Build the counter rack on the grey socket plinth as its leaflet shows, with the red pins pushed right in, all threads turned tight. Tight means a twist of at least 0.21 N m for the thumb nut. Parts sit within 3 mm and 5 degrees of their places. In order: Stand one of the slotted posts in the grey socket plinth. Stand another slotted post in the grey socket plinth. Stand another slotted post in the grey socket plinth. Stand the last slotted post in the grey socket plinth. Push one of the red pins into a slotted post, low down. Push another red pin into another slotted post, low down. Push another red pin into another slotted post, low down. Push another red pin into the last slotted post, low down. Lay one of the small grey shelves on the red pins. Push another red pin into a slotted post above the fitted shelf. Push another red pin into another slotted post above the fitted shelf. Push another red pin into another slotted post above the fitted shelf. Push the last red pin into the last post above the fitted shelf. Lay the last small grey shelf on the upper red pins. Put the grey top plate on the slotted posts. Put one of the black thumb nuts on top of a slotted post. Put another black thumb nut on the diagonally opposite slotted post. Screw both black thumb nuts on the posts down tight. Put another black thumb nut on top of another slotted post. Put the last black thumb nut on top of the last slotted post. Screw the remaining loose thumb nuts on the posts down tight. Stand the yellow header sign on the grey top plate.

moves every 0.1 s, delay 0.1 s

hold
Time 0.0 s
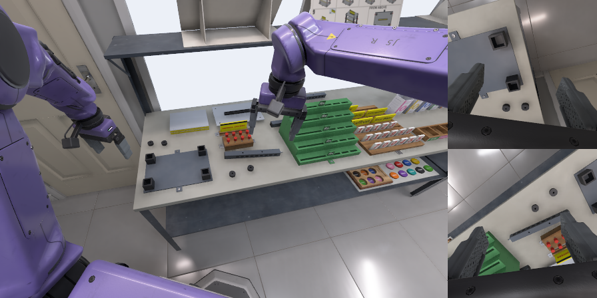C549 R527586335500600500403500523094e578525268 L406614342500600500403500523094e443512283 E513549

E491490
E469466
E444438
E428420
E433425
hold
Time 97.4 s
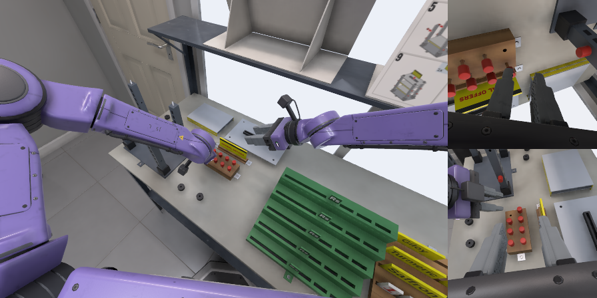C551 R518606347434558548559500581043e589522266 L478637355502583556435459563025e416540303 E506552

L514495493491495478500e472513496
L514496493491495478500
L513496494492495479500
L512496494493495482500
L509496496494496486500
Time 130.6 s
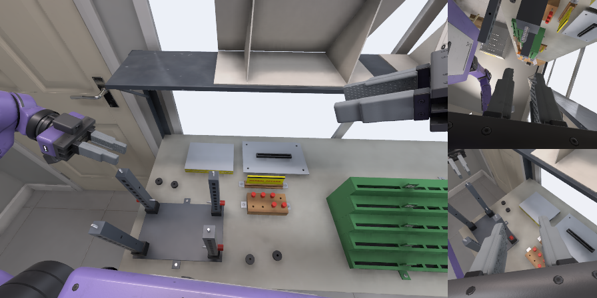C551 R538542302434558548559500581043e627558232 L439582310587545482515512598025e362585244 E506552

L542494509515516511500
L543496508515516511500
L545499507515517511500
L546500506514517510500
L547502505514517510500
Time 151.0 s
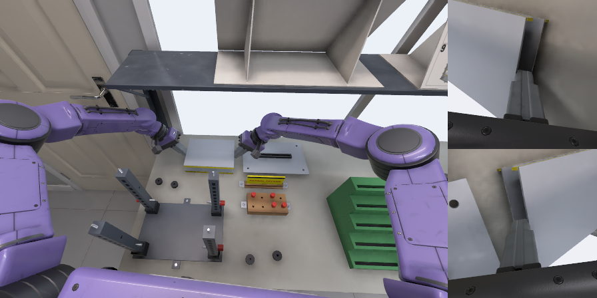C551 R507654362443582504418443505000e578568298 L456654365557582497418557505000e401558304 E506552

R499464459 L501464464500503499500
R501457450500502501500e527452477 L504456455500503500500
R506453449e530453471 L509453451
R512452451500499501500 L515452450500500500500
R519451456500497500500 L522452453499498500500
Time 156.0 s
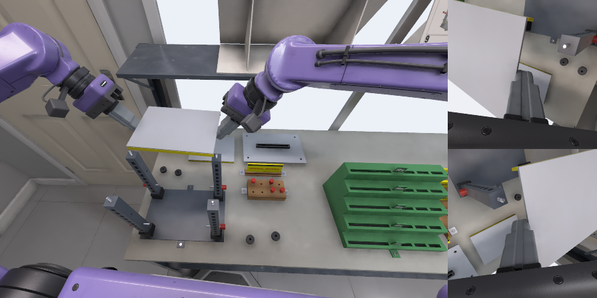C551 R492583326443582507418443508000e587523270 L441583332557582494419557509000e369550263 E506552

B488500500
B489500499
B489500499
B489500500
B490500500
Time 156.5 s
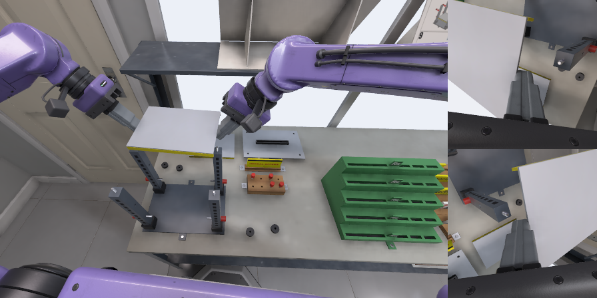C551 R492583326443582507418443508000e587523270 L441583332557582494419557509000e369550263 E506552

B491500500
B491500500
B491500500
B492500500
B493500500
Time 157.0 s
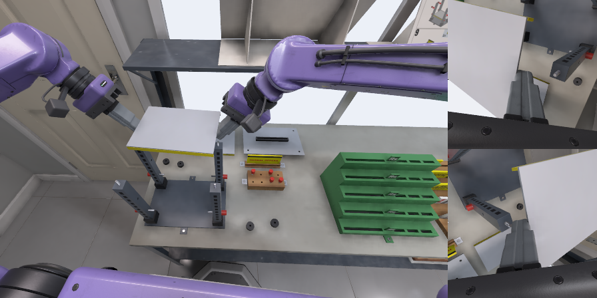C551 R492583326443582507418443508000e587523270 L441583332557582494419557509000e369550263 E506552

B494500500
B495500500
B496500500
B497500500
hold
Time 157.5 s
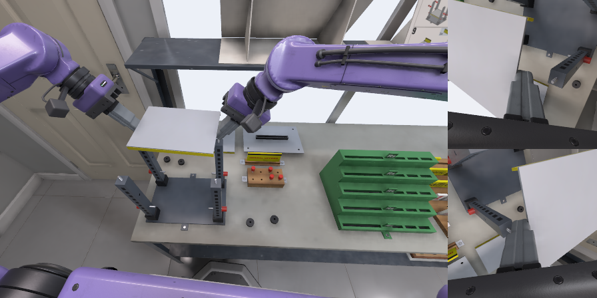C551 R492583326443582507418443508000e587523270 L441583332557582494419557509000e369550263 E506552

hold
B499500500
hold
B498500500
B497500500
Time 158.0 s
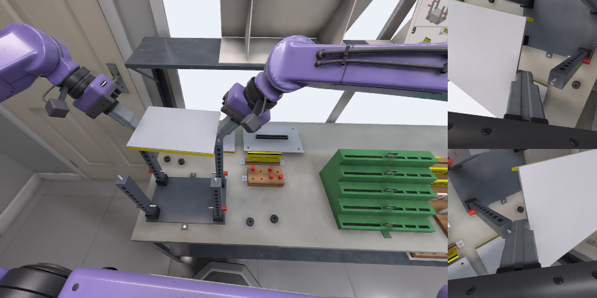C551 R492584326443582507418443508000e587523270 L441583332557582494419557509000e369550262 E506552

B495500500
B494500500
B493500500
B492500500
B491500500
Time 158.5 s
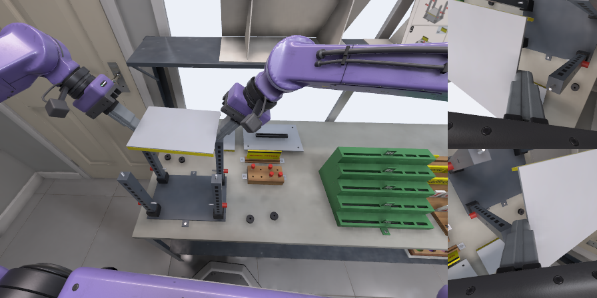C551 R492583326443582507418443508000e587523270 L441583332557582494419557509000e369550263 E506552

B491500500
B490500500
B489500500
B489500500
B489500500
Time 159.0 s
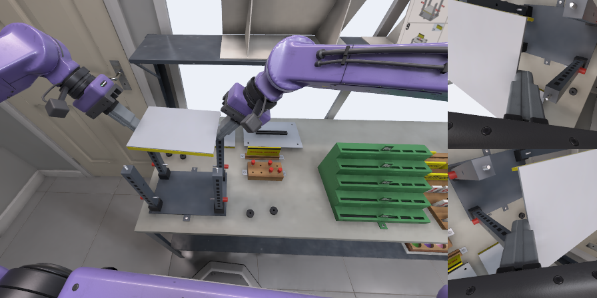C551 R492584326443582507418443508000e587523270 L441583332557582494419557509000e369550263 E506552

B489500500
B488500500
B488500500
B489500500
B490500500
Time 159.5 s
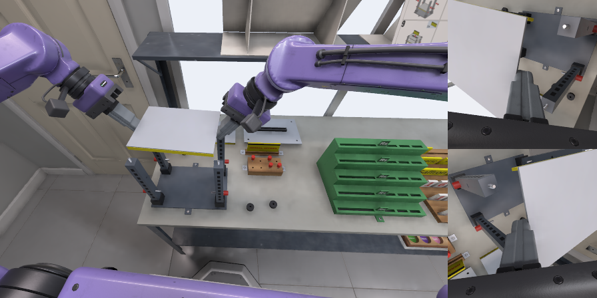C551 R492583326443582507418443508000e587523270 L441583332557582494419557509000e369550263 E506552

B490500500
B490500500
B491500500
B492500500
B493500500
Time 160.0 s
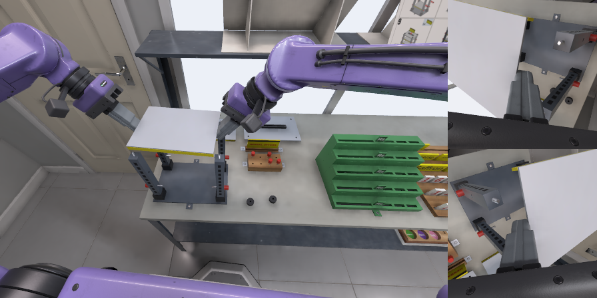C551 R492583326443582507418443508000e587523270 L441583332557582494419557509000e369550263 E506552

B494500500
B496500500
B497500500
hold
hold
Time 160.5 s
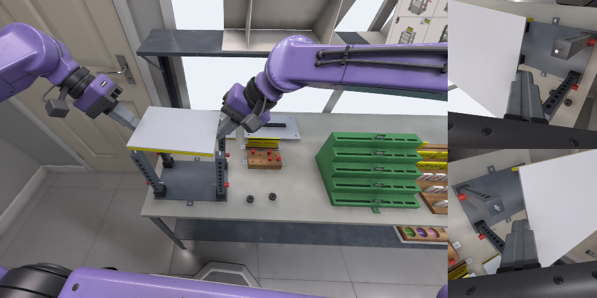C551 R492583326443582507418443508000e587523270 L441583332557582494419557509000e369550263 E506552

hold
R499506508500499500500 L501507506500499500500e500503504
R498514517500497500500 L499515513500497500500e500507508
R496522526500495500500 L497523519500495500500e499512510
R495527531500494500500 L496527521500494499500e498515509
R495525526500495500500 L497526516500494499500e498513506
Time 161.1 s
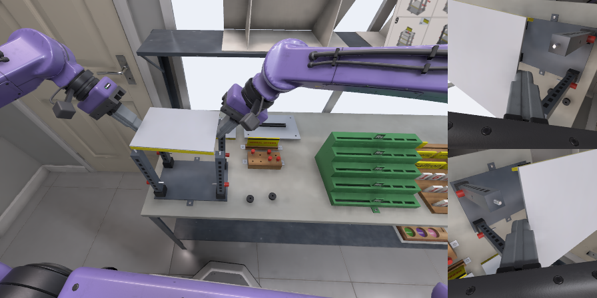C551 R491587330443582505418443507000e585526274 L440587335557582495418557508000e369552265 E506552

R497521516500496500500 L498521509e498510503
R499513506 L500513503
R500506501
hold
hold
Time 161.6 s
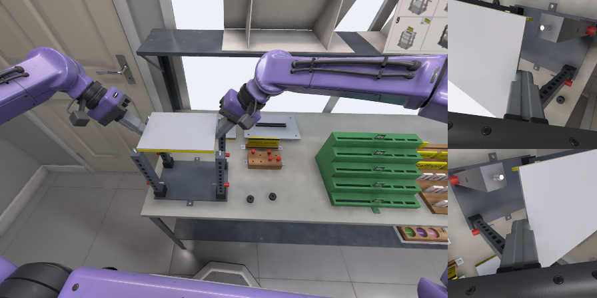C551 R490595337443582502418443503000e582531281 L439595339557582498418557503000e369556266 E506552

hold
R500506499 L502505499
R500511498500500501500 L502511499
R501517498 L502516498499500500500
R500520499 L502520499
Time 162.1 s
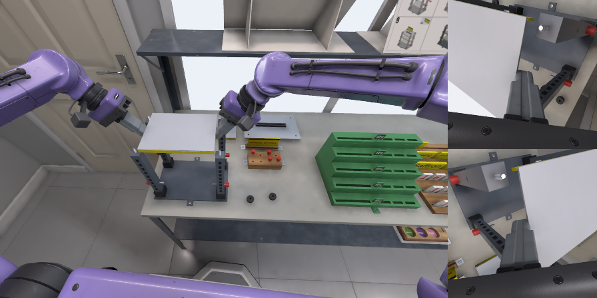C551 R490596337443582502418443503000e582532281 L439596339557582498418557503000e368556266 E506552

R500528500 L502528500
R500537499 L502538500
R500546499 L502545499
R500549499 L502549499
R500550500e498522515 L502550499
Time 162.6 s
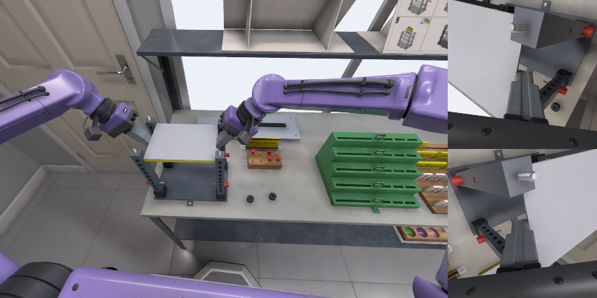C551 R490608337443582502418443503000e582536284 L439608339557582497418557503000e368559267 E506552

R500550499 L502550499
R500550499 L501550499
R500549499 L502549499
R500544499 L501545499e502509509
R500538499 L501538499
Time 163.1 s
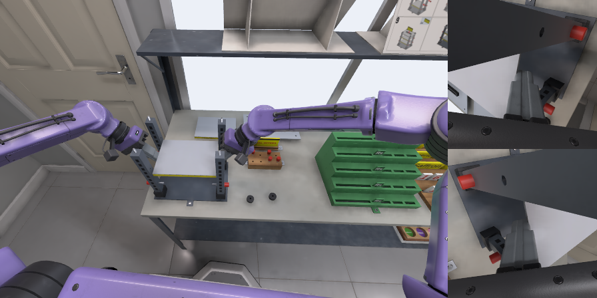C551 R490629337443582502418443503000e580545291 L439629339557582497418557503000e368562270 E506552

R500525499 L501525499
hold
hold
R501500499
L502500499
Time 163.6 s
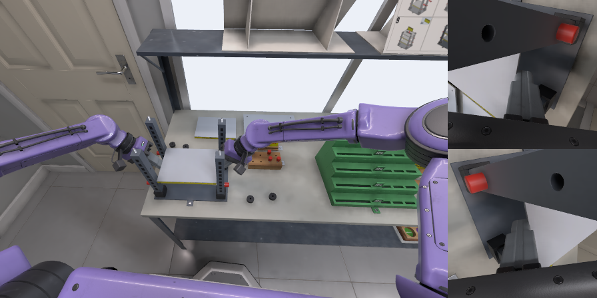C551 R490639337443582502418443503000e579550293 L439639339557582497418557503000e369564272 E506552

hold
R500502500 L502502500
R501505500 L502505500
R501507499 L502508499
R501509499 L502509499
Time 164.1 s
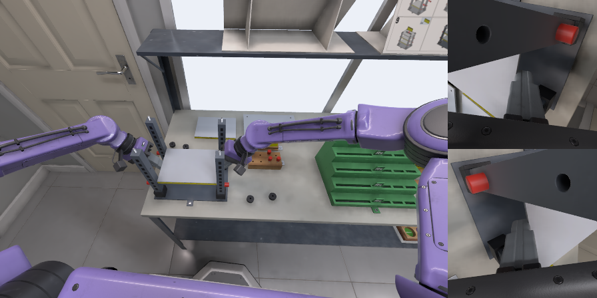C551 R490640337443582502418443503000e579550293 L439640339557582497418557503000e369564272 E506552

R500509499 L502509499
R500509499 L502509499
R500507500 L502507500
L502504500
R500502500
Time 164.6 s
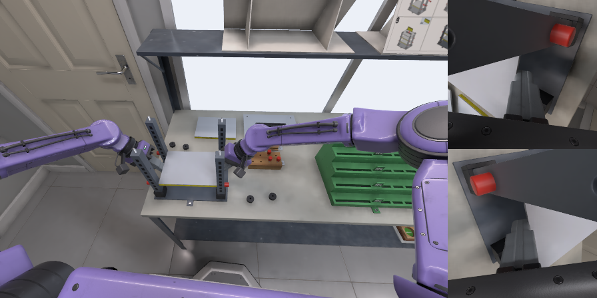C551 R490644337443582502418443503000e578552294 L439644339557582498418557503000e370564274 E506552

hold
hold
hold
hold
hold
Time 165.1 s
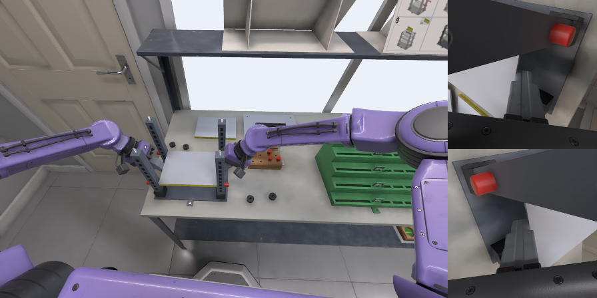C551 R490644337443582502418443503000e578553295 L439644339557582498418557503000e370564274 E506552

hold
hold
hold
R506500499500500500500 L496500500
R512498499 L489498500
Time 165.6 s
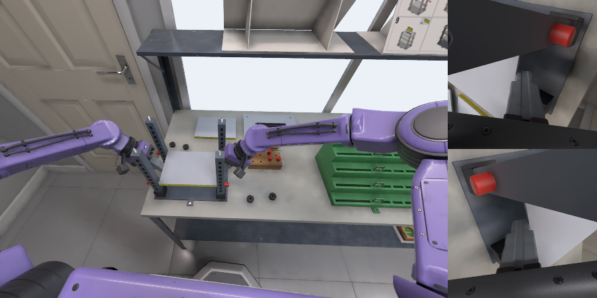C551 R490644337443582502418443503000e578553295 L439644339557582498418557503000e370564274 E506552

R523490499 L479491500
R532482499501500499500 L473484500
R538480506503501495500e521482484 L472481501
R539484514505502490500e509477486 L475482500
R536491523507503484500e491472490 L482489501500501500500
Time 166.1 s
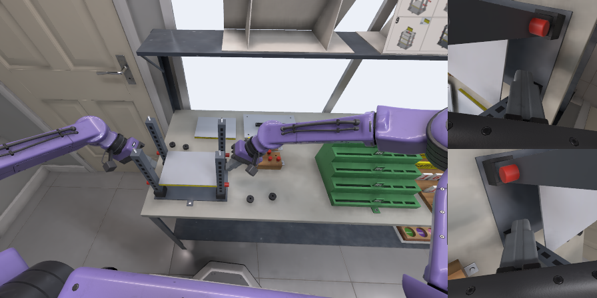C551 R501639338445583504417445502000e585549291 L431639339557582498418557503000e367567269 E506552

R532495529509504481500e477470494
R530498531510504479500 L497499500
R530498533511504479525
R530498532511504478500
R530497532511504478500
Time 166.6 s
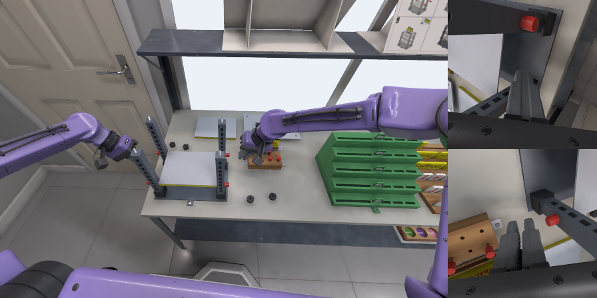C551 R514637349468593518405468501023e578538288 L427637339558582497418558503000e366568266 E506552

R529496532511504479500 L500500500
R528496531511504480500
R524497526509503483500
R519497520507503486500
R512498512504502491500
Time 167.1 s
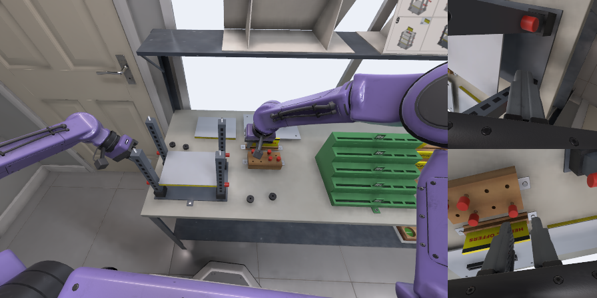C551 R525636361496595532400494503025e562532287 L427637339557582497418558503000e366568266 E506552

hold
hold
hold
R500510503
R500521505
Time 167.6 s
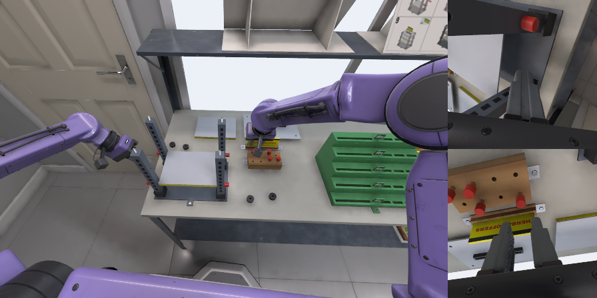C551 R527635363502594534400500505025e557531287 L427637339557582497418558503000e366568266 E506552

R500532507e494521514
R501536507e494524515
R500533507501500500500e494522513
R501526504
R500515502
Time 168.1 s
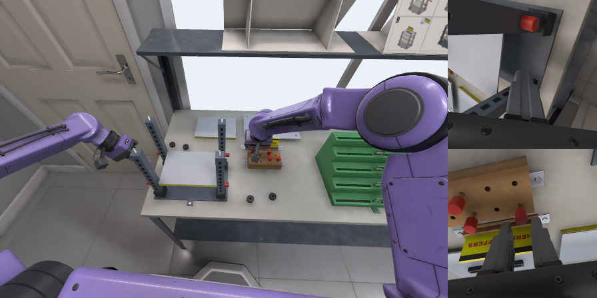C551 R527648366502594534400500505025e555539291 L427637339557582497418557503000e366568266 E506552

hold
hold
R500500501500500500475
hold
hold
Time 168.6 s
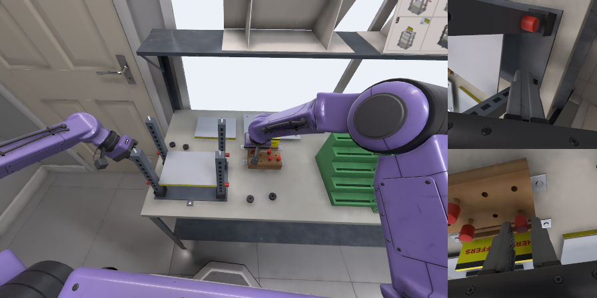C551 R527650367502594535400500505015e553541293 L427637339557582497418558503000e366568266 E506552

hold
R500498499
R500487499
R500475500
R500467500
R500468499
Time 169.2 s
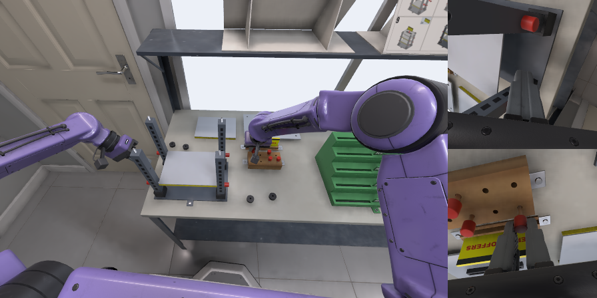C551 R527647367502594535400500505015e554539292 L427637339557582497418558503000e366568266 E506552

R500478499
R500488500
hold
hold
hold
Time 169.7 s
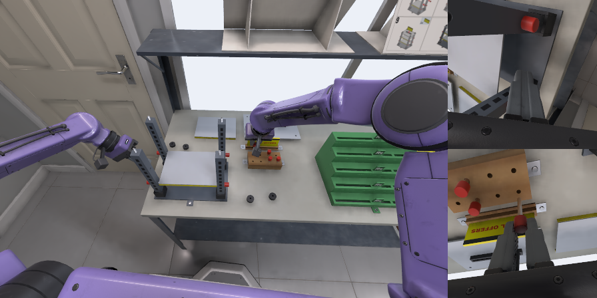C551 R527639367502594535400500505015e556535289 L427637339557582497418558503000e366568266 E506552

hold
R499498498499501505500
R497497497498502511500
R495496495497504517500
R493495493496505520500
R493494492495506522500
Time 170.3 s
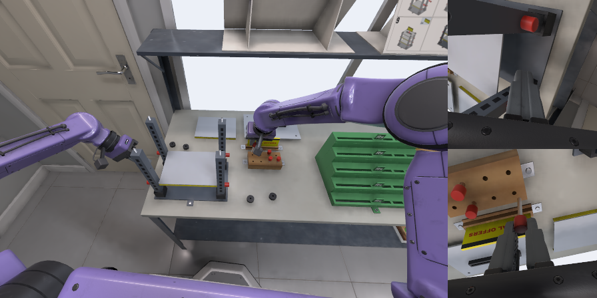C551 R526638366494594533401491507015e562535289 L427637339558582497418558503000e366568266 E506552

R492492493495506522500
R492492493495505523500
R493492494495505523500
R493492493495506523500
R494491494495506523500
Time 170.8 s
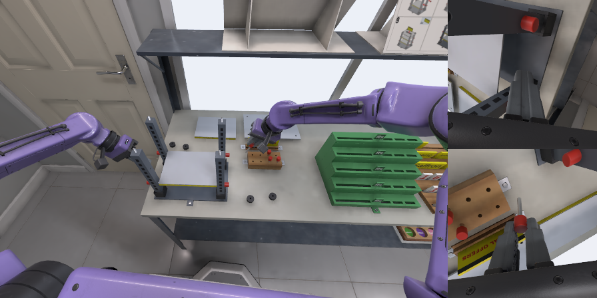C551 R523635363467590529409462516015e579539288 L427637339558582497418558503000e366568266 E506552

R493491493495506522500
R493490494495506522500
R493490494495506522500
R494490494495506523500e536534490
R494490494495505523500e534536489
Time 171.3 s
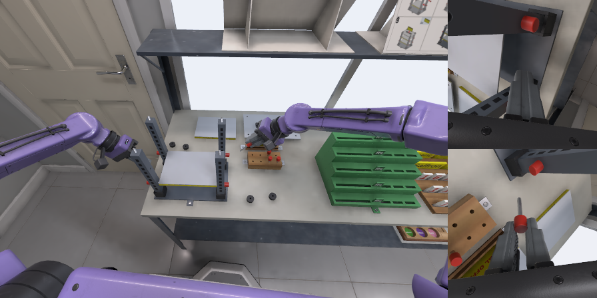C551 R520631360443578527427437527015e594549285 L427637339558582497418558503000e366568266 E506552

R495490494495506523500e531537488
R495490494495506523500
R495490494495506523500
R494489494495505523500
R495488494495505522500
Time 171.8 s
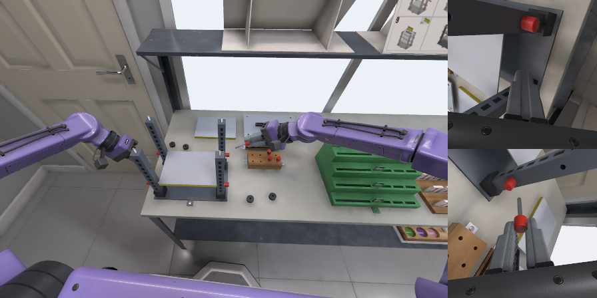C551 R517627358423558527453420537015e606563281 L427637339557582497418558503000e366568266 E506552

R496488495495505522500
R496489495495506522500
R496489495495506523500
R496490495495505522500
R493491496496504518500
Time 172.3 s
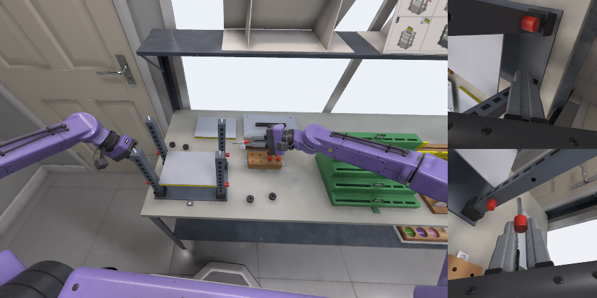C551 R515623356411534531483413546015e613577275 L427637339557582497418558503000e366568266 E506552

R490493497498503513500
R490496499499502507500
hold
hold
hold
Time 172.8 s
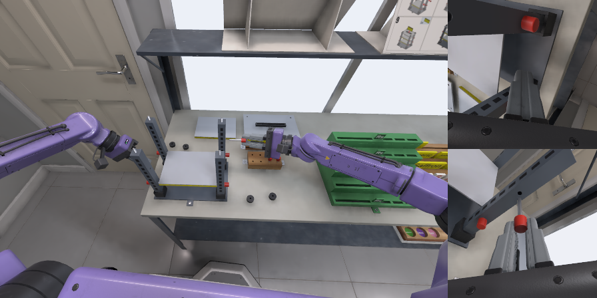C551 R512620355408519534501413550015e613585273 L427637339557582497418558503000e366568266 E506552

hold
R494500500500500501500
R489500500
R483500501
R481500501
R478500501
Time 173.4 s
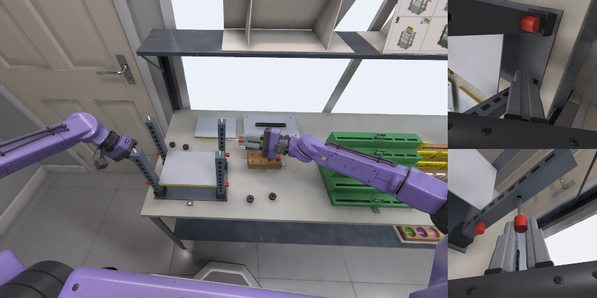C551 R509620355407518534501413550015e612586275 L427637339557582497418557503000e366568266 E506552

R476500500
R475500500
R477500500
R484500500
hold
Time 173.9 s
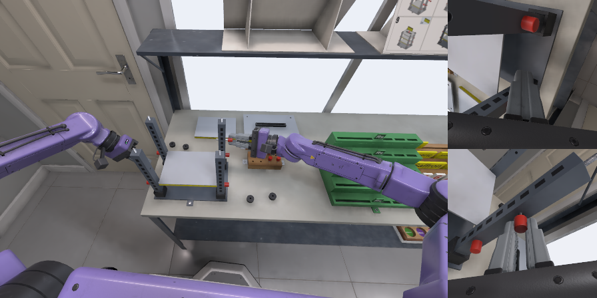C551 R500620355407518534501413550015e608587279 L427637339557582497418557503000e366568266 E506552

hold
hold
R499500500
hold
R500500500
R502500500
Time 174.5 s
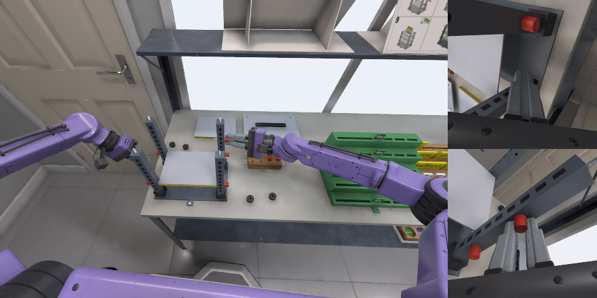C551 R498620355408518534502413550015e607587280 L427637339557582497418557503000e366568266 E506552

R502500500500500500510
R502500500
hold
hold
R509499497
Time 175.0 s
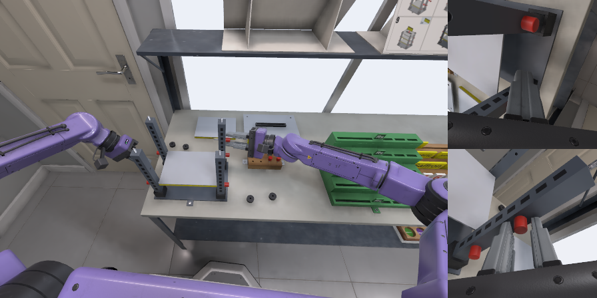C551 R498620355408518534502413550025e607587280 L427637339557582497418558503000e366568266 E506552

R523496493500500499500
R532497491500499495500
R531501494500499488500
R525506500500499481500
R519510504499499477500
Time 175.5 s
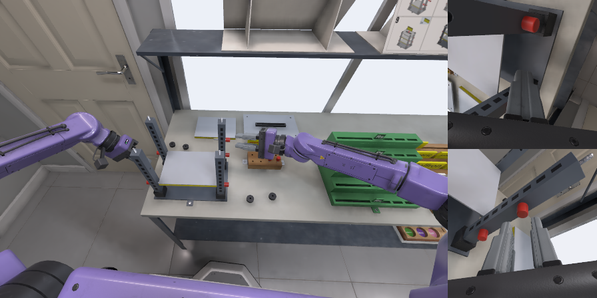C551 R507620353409524533495413549025e611583276 L427637339557582497418557503000e366568266 E506552

R518511506499499476500
R518511506499500476500e486449508
R519510506499500476500e482449507
R519510506499500476500e477449507
R519510506499500475500e471449508
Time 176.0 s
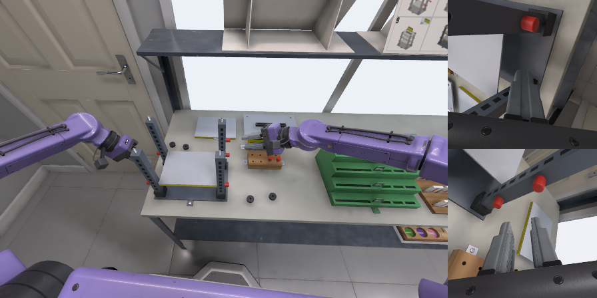C551 R515624355421553532467420550025e608562278 L427637339557582497418557503000e366568266 E506552

R519510506499500475500
R520510505499500475500
R520510505498500476500
R521509505498500476500
R520509506499501476500
